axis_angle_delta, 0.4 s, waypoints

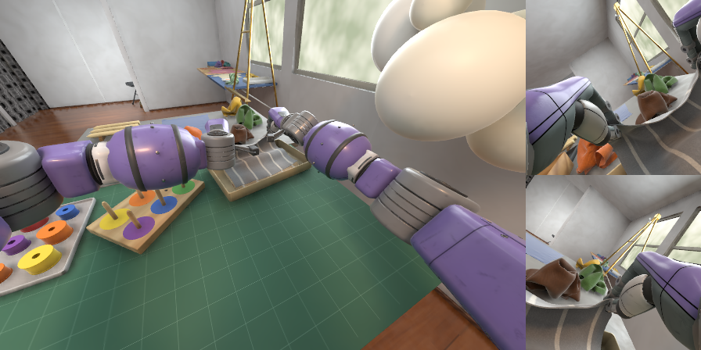R 852 -29 97, 61 19 -77, 73 23 64, 0, tips 15 42 124, 22 50 126, 4 47 125, -12 47 122. L 748 131 97, 62 16 -77, -74 -20 -64, 0, tips 14 -40 124, 22 -48 125, 4 -48 126, -12 -47 122. Base. Head 0 37. Camera 220 0 361, 80 0 -60, 0 -100 0

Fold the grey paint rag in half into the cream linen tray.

right position: 0.0 0.0 -0.3; thumb: 0.5 3.5 -2.0; index: -0.4 -2.3 -1.1; middle: 0.1 -1.0 -0.6; ring: 0.0 0.1 0.0
left position: -0.1 0.0 -0.2; gripper: 0.1; thumb: 0.6 -3.6 -2.0; index: -0.4 2.1 -1.2; middle: 0.1 1.3 -0.8; ring: 0.0 -0.1 0.0
base: 0.0 0.0 0.0
head: 0.1 0.0
